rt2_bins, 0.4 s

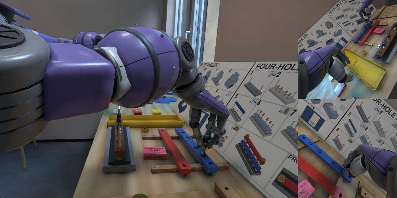R 663 -125 64, 0 0 -100, 99 13 0, 3, tips 15 38 124, 24 54 125, 6 56 125, -10 43 55. L 495 247 133, 0 0 -100, -89 45 0, 36, tips 15 -21 124, 24 -72 125, 6 -72 125, -10 -40 66. Base. Camera 448 -521 247, 18 97 -19, 98 -18 4

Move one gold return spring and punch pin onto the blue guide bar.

0 128 128 117 128 128 128 255 128 128 128 128 128 128 128 128 128 128 128 128 128 128 128 128 128 128 160 128 128 128 128 128 128 128 128 128 128 128 128 128 128 128
